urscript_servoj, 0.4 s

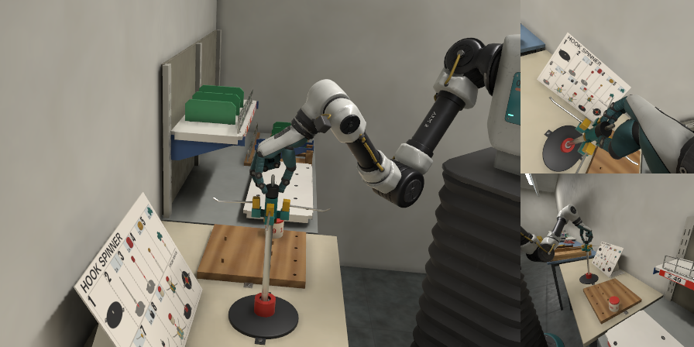R joints 27 5 109 -17 -105 29, 496 -317 318, 1 1 -100, 78 -63 0, 20, tips 14 29 124, 24 64 125, 7 64 125, -9 40 58, -21 40 53. Torso joints 449. Base. Camera 1223 509 764, -60 -72 -35, -78 62 6
servoj([0.4708, 0.0908, 1.9041, -0.3005, -1.8293, 0.5098])
rq_move(201)
set_thumb([0.014, 0.029, 0.124])
set_index([0.024, 0.064, 0.125])
set_middle([0.007, 0.064, 0.125])
set_ring([-0.009, 0.040, 0.058])
set_little([-0.021, 0.040, 0.053])
set_torso([0.449])
set_base([0.000, 0.000, 0.0000])

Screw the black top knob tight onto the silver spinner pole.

servoj([0.5979, -0.0350, 1.6348, -0.7088, -1.9535, 0.9701])
rq_move(240)
set_thumb([0.020, 0.060, 0.111])
set_index([0.022, 0.048, 0.119])
set_middle([0.005, 0.049, 0.118])
set_ring([-0.010, 0.041, 0.057])
set_little([-0.021, 0.041, 0.051])
set_base([0.000, 0.000, 0.0003])
